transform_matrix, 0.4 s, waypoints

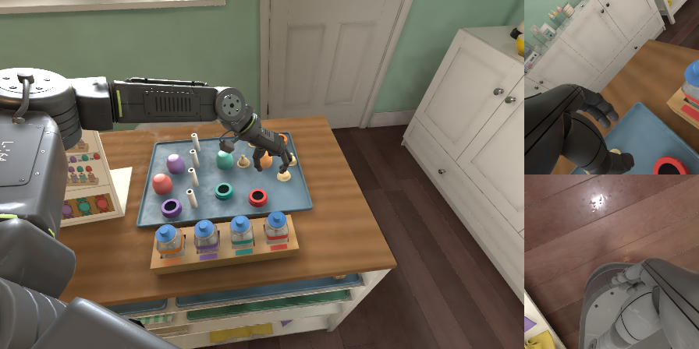R 181 -242 402, 47 68 -56, -40 -40 -83, 81, tips 13 -10 103, 18 89 104, 3 90 105, -11 90 102, -24 88 86. L 542 176 898, 1 -1 -100, -37 93 -1, 41, tips 13 -13 104, 20 -66 105, 5 -66 106, -8 -34 55, -18 -33 50. Base. Head 22 48. Camera 125 30 1366, 62 25 -74, 38 -93 0
right matrix: 0.787 -0.399 0.470 0.181 -0.610 -0.398 0.685 -0.242 -0.087 -0.826 -0.557 0.402; gripper: 0.081; thumb: 0.013 -0.010 0.103; index: 0.018 0.089 0.104; middle: 0.003 0.090 0.105; ring: -0.011 0.090 0.102; little: -0.024 0.088 0.086
left matrix: -0.930 -0.367 0.009 0.542 -0.367 0.930 -0.005 0.176 -0.006 -0.008 -1.000 0.898; gripper: 0.041; thumb: 0.013 -0.013 0.104; index: 0.020 -0.066 0.105; middle: 0.005 -0.066 0.106; ring: -0.008 -0.034 0.055; little: -0.018 -0.033 0.050
base: 0.000 0.000 0.000
head: 0.386 0.838

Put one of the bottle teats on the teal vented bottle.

right matrix: 0.787 -0.399 0.470 0.181 -0.611 -0.398 0.685 -0.242 -0.086 -0.826 -0.557 0.402
left matrix: -0.865 -0.502 0.001 0.641 -0.502 0.865 -0.003 0.166 0.000 -0.003 -1.000 0.834; ring: -0.008 -0.034 0.056; little: -0.017 -0.033 0.049
head: 0.388 0.838
